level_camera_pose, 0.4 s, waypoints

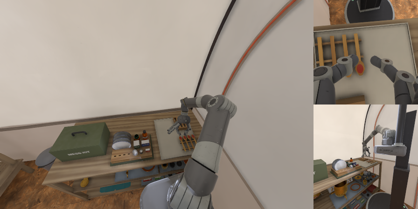R 230 806 554, -6 87 -50, -100 -6 1, 24, tips 0 -27 176, 30 125 157, 0 20 178, -30 121 160. Base. Camera 959, 0 64 76, 100 0 0
R558701388494587450400494501024t500500500i500500500m500500500r500500500 B500500500

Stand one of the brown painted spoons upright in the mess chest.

R562721384498586449400495496008t500506499i500499502m500494498r500502498
